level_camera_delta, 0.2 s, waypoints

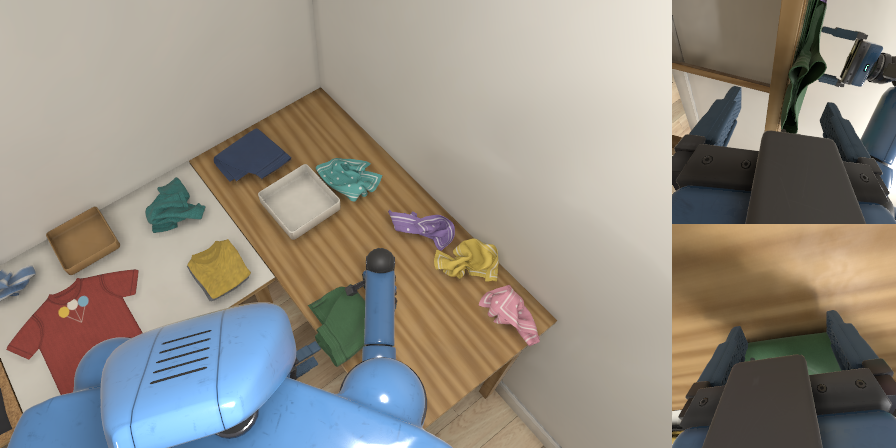R 53 1531 682, 0 100 0, 57 0 -82, 94. L -140 1574 527, 81 17 56, 14 -99 10, 94. Base. Camera 2378, -4 85 52, 100 5 0

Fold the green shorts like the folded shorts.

R496514498500500500500 L510500508504500495500 B500500500
